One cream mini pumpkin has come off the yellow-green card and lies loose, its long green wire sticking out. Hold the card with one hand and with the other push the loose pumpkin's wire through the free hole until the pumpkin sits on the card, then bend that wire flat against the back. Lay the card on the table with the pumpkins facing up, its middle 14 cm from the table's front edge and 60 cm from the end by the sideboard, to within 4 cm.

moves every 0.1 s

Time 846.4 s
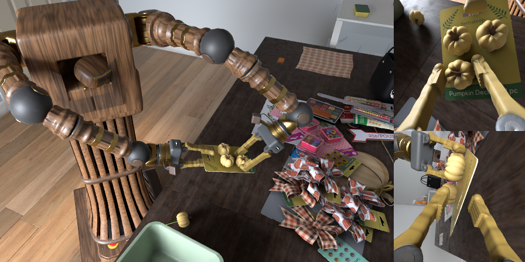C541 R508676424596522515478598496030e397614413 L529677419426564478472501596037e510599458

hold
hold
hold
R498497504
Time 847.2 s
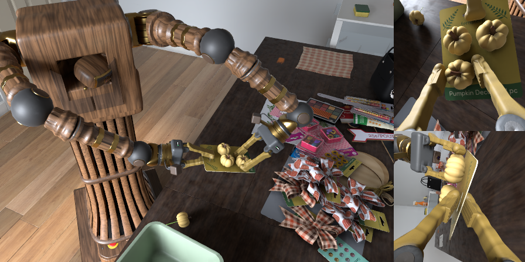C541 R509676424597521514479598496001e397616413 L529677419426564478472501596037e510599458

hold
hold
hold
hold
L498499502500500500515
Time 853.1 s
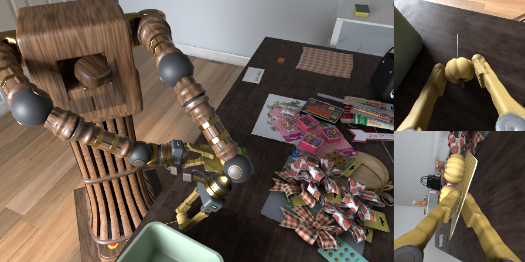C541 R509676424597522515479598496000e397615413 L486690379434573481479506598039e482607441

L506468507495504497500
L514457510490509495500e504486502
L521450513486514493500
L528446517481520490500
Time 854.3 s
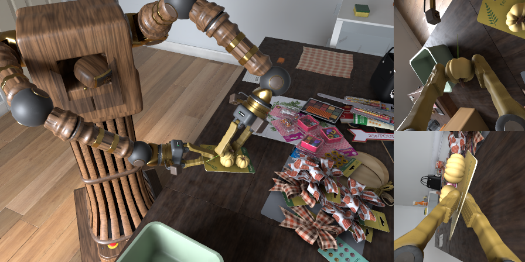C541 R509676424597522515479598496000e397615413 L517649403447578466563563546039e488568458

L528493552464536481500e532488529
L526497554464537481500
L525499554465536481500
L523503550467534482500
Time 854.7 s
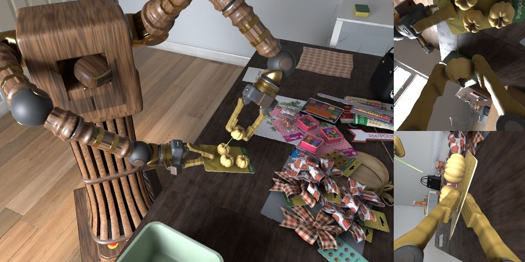C541 R509676424597522515479598496000e397615413 L526648420448573456584554490039e498560472

L520508544470531483500
L516516534475526486500e536519518
L513523524479521488500e532526508
L510529517484517491500
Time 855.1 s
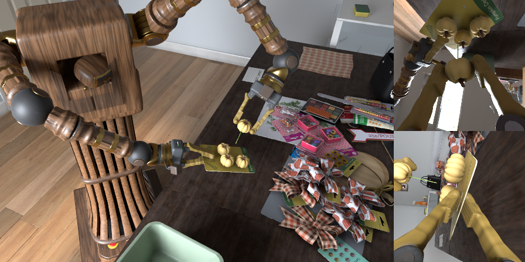C541 R509676424597522515479598496000e397615413 L531654431446568451582532453039e510561484

L508530513487513492500
L506524510490510494500
L504517507493507496500
L502509505496504497500
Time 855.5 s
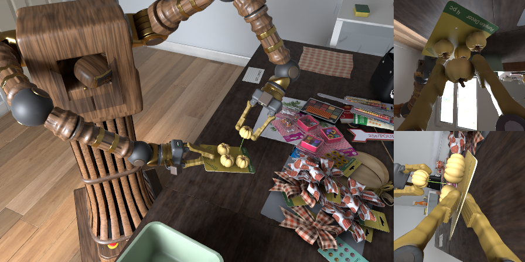C541 R509676424597522515479598496000e397615413 L533662434444566450578520440039e517568487

hold
hold
hold
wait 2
L497500501
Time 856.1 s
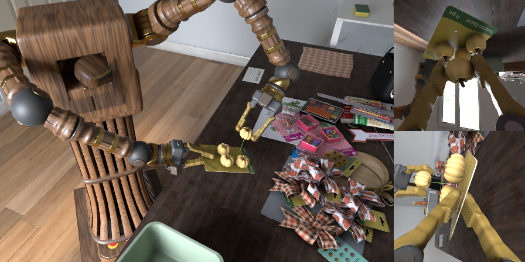C541 R509676424597522515479598496000e397615413 L534663434445567450577519440039e518568487

L496501501
L495502500
L495503501
L495505501
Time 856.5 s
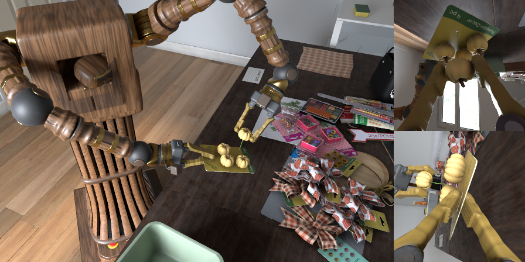C541 R509676424597522515479598496000e397615413 L532663434445567450577519440039e518568487

L496507501
L496511500
L496514499
L495517498
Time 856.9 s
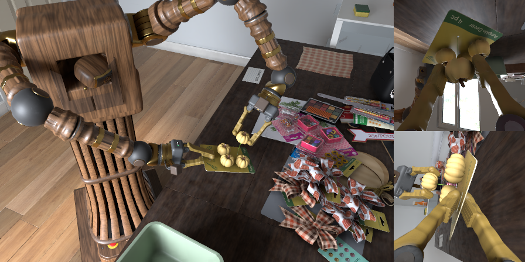C541 R509676424597522515479598496000e397615413 L531667433444567450577519439039e519570487

L494518497e504523482
L494518498e504524481
L494518498e503523482
L494516498e504522484
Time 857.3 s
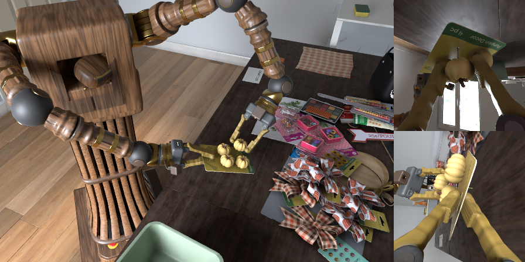C541 R509676424597522515479598496000e397615413 L529673432444567450577519439039e520574484

L495514499e503521485
L496510500
L497506500
L498503501
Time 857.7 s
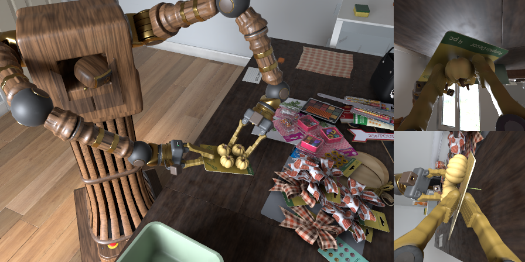C541 R509676424596522515478598496000e397615413 L528678431445567450577519440039e521577483

hold
hold
hold
L499499501
hold
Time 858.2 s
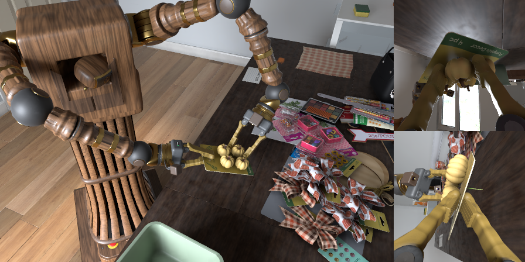C541 R509676424596522515478598496000e397615413 L528678431445567450577519440039e521578483

L499499501499500501500
L500500502499500503500
L500500502499500504500
L500501503499500505500
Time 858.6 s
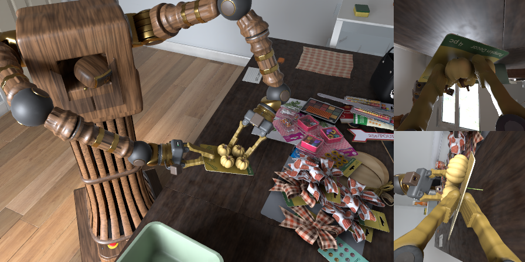C541 R509676424596522515478598496000e397615413 L528678431442564449577521439039e522579483

L499502502499500504500
L498503502
hold
hold
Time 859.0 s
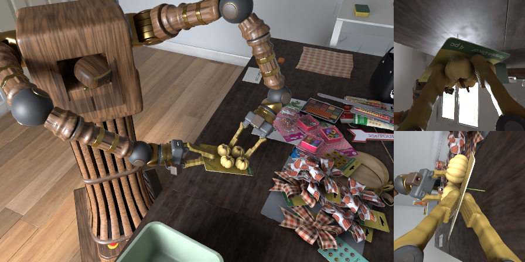C541 R509676424596522515478598496000e397615413 L528680431440562449576523439039e523581484

L499500502
hold
hold
hold
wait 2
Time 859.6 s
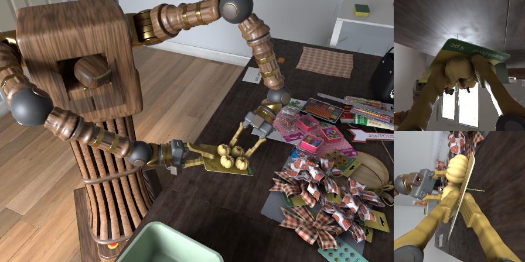C541 R509676424596522515478598496000e397615413 L528680431440562449576523439039e524582484

hold
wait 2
R497500507 L499501505
R497502510 L498503508
R497505517 L497506515
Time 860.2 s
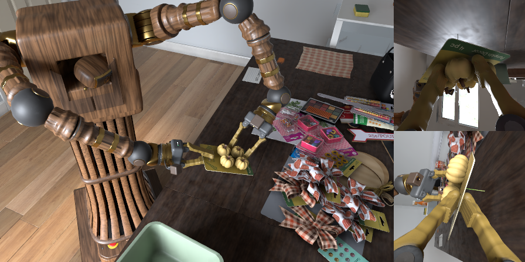C541 R509677425596522515478598496000e397616413 L528680432440562449576523439039e524582484

R496506521e500518501 L497507520
R496509523e497523500 L497511522
R496513521e496526500 L497514519
R495516515 L496517513
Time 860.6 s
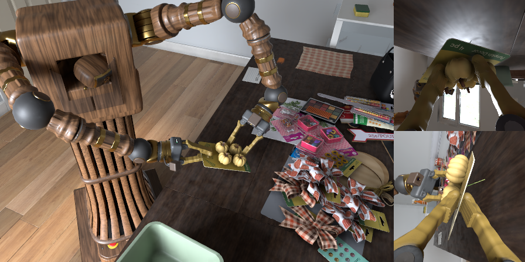C541 R508680431597522515479598496000e397619414 L527684438440562449576523439039e526583487

R493516510 L494517508
R493515506 L493516505
R493513504 L494514503
R495510503 L495511502e499517486
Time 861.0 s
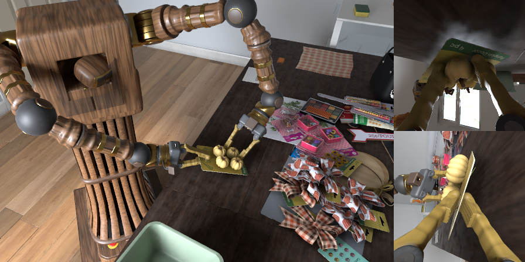C541 R506686432596522515479598496000e396624414 L525690439441562449576523439039e527587487

R496506503 L497507502
L498504502
R498499503499500500510
R499498503499500500509
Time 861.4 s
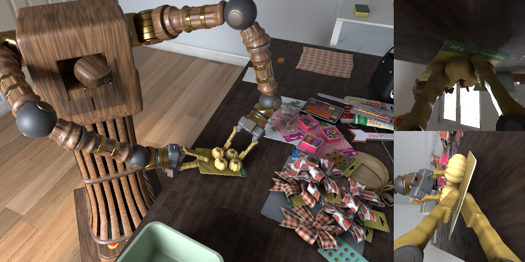C541 R506688432597522514479598496000e396626414 L525691439441562448576522439038e527588486

hold
hold
R497498503
R489496502
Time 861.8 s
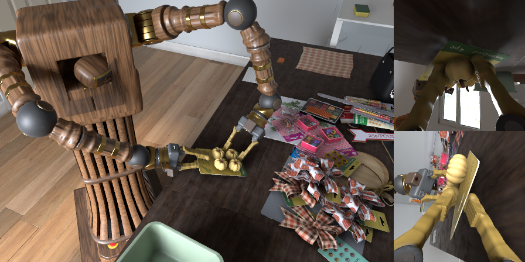C541 R506688432597522514479598496015e396625414 L524691439441562448576521439038e527588486

R480494500
R473492498
R471492498e480497485
R479494499
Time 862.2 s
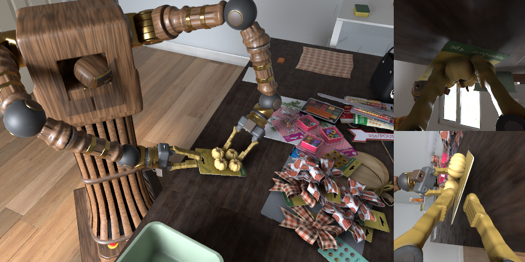C541 R497686431597522514478598496015e391622410 L524691439441562448576521439038e527588486

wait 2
R499498503
R499498503
hold
R496495502500500500504 L499502501501500499500
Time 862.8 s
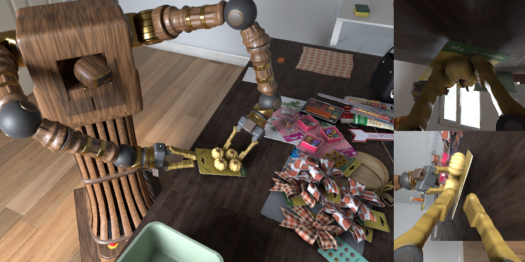C541 R495685431597522514479598496015e389621408 L524691439441562448576521439038e527588486

R490490501 L500501500501500496500
R480481500500500500512 L502501498501500491500
R471473498 L504501495501500487500
R464466498500500499508e468474482 L506502494501499484500
